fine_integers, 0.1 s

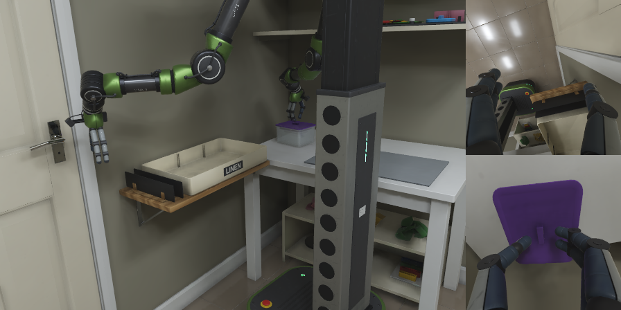R 469 -523 146, 5 -4 -100, 7 100 -3, 37, tips 0 -27 145, 12 26 146, -12 26 146. L 450 623 235, 2 1 -100, 96 -29 2, 126, tips 0 75 145, 12 -74 147, -12 -74 147. Base. Camera -740 1198 598, 67 -68 -30, -72 -69 -4
46885,-52293,14615,1119,30884,-554,3680,0,-2747,14479,1151,2645,14614,-1152,2640,14619,45041,62277,23486,25194,18718,409,12610,0,7519,14543,1151,-7409,14653,-1152,-7409,14653,0,0,0

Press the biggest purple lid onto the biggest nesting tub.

42879,-49200,18601,1065,29433,-2003,3840,0,-2847,14579,1152,2747,14608,-1151,2743,14613,44986,62316,23478,25183,18710,418,12610,0,7520,14542,1152,-7410,14652,-1151,-7410,14652,-3,0,1
